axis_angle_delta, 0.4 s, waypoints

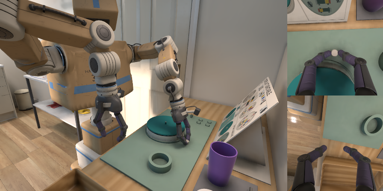R 355 -219 122, -1 3 -100, 98 21 0, 45, tips 0 -31 146, 0 30 146. L 513 47 26, 32 1 -95, 5 -100 0, 16, tips 0 15 146, 0 -17 146. Base. Camera 705 -500 410, -58 75 -32, 79 61 1

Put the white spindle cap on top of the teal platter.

right index: 0.0 0.0 0.0
left position: 0.0 0.0 0.8; gripper: 0.0; thumb: 0.0 -1.4 -0.7; index: 0.0 2.1 -0.9
base: 0.0 0.0 0.0
